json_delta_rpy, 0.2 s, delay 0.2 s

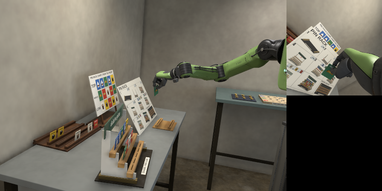R 454 -589 257, 1 -50 -87, 57 -71 41, 0, tips 20 48 121, 21 60 125, 5 35 76, -9 33 67. Base. Camera 1135 706 552, -40 -88 -23, -91 40 7

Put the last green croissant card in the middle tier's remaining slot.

{"arm": {"position": {"x": 1.1, "y": 0.5, "z": 0.2}}, "base": {"forward": 0.0, "left": 0.0, "turn_left": 4.5}}
